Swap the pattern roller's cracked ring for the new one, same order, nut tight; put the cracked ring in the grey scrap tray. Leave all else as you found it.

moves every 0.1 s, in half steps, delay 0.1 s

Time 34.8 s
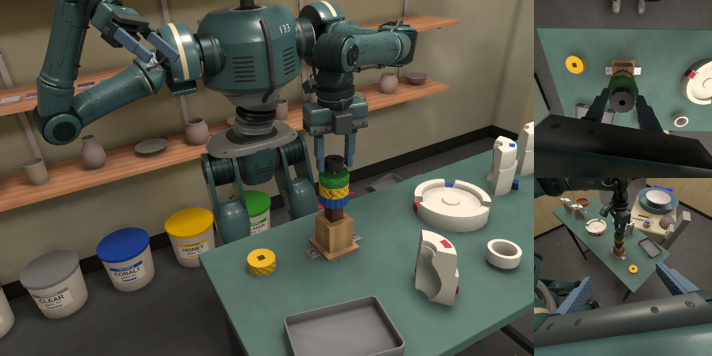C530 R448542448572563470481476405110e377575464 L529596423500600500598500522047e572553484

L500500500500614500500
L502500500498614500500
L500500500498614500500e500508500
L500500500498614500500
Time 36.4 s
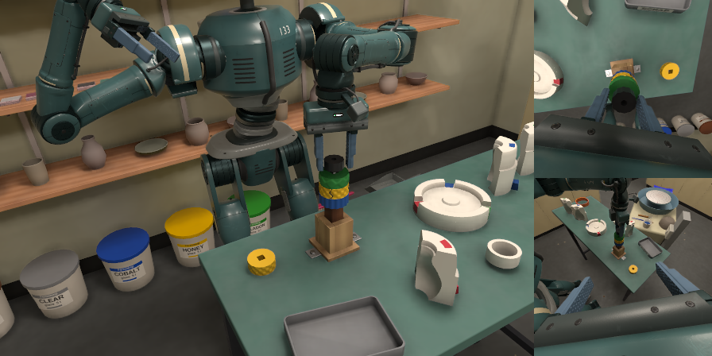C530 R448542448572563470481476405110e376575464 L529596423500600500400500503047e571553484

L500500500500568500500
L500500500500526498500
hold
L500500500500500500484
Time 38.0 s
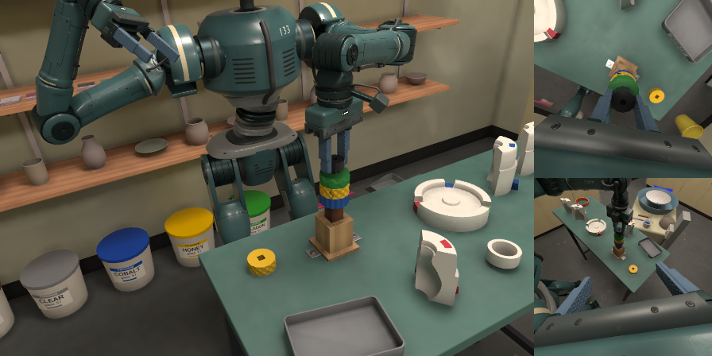C530 R448542448572563470481476405110e376575464 L529595423500600500424500435037e571553484

L502500500500386500500
L502500500500386500500
L500500500500384500500e500508500
L500500500500384500500
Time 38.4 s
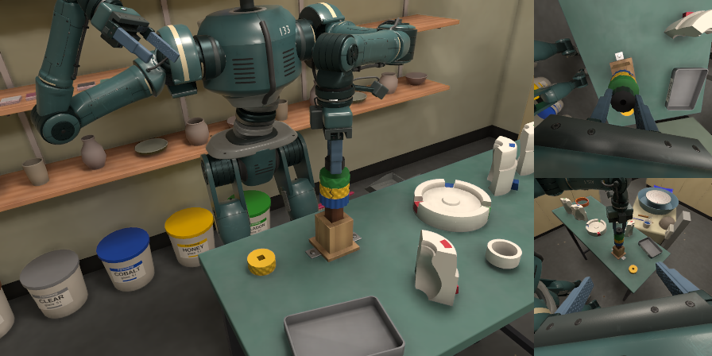C530 R448542448572563470481476405110e376575464 L529595423500600500498500400037e571552484

L500500498500384500500
L500500498500384500500
L500500500500386500500
L500500500500384500500
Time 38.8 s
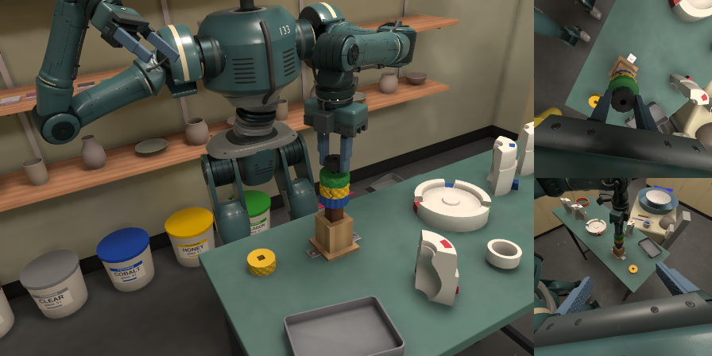C530 R448542448572563470481476405110e376575464 L529595423500600500573500431037e571553483

L502500500500386500500
L502500500500386500500
L500500500500384500500
L500500500500384500500
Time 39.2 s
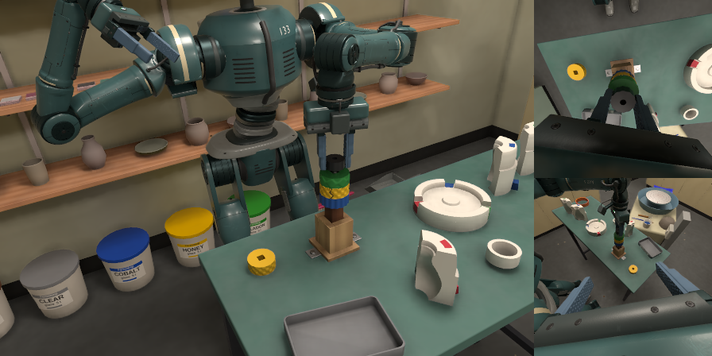C530 R448542448572563470481476405110e376575464 L529595423500600500600500507037e571553483

L500500500502384500500
L500500500502386500500
L500500500500384500500
L500500500500384500500
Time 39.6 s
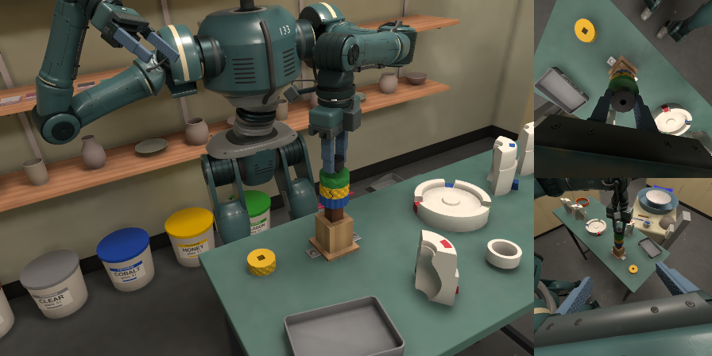C530 R448542448572563470481476405110e376575464 L529595423500600500553500585037e571553483

L500500500500384500500e498506498
L500500500502394500500
L500494500502432500500
L500490500
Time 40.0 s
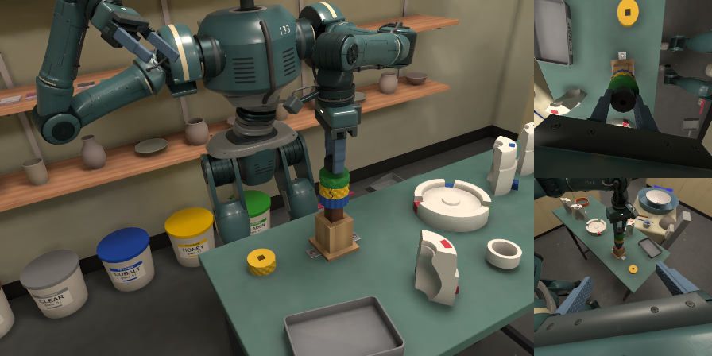C530 R448542448572563470481476405110e376575464 L529595423500600500484500599037e571554483

L500492500500496500500
hold
hold
R506506496500502500468 L500488500
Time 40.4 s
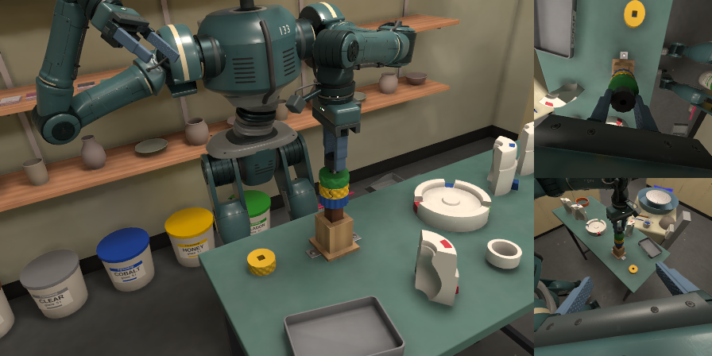C530 R448542448572563470481476405110e376575464 L529594423500600500473500596037e571553483

R516514492502502500500 L502476502498500500500
R530528487504504502500 L512464506494500500500
R543540481504508502500 L530462513490500498500
R557552476506512502500 L561472524482500493500
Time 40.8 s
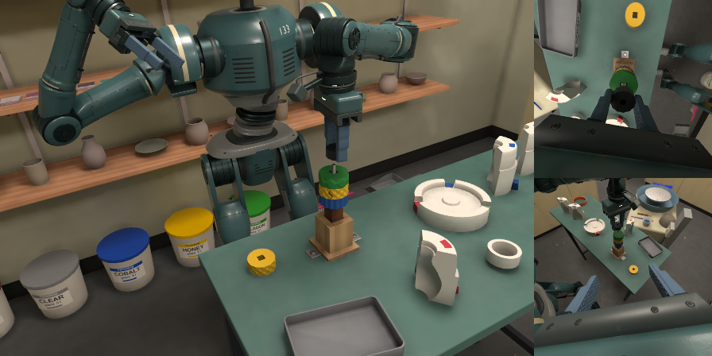C530 R453546446570564469478478405082e376576464 L530588424500600497473503596037e572551484

R565558472508512502500 L587486535474500491500
R561554474506510502500 L589496537474500493500
R553548476506510502500e478454515 L577498532476500493500
R547544477506510500500e488454506 L567496528478500493500
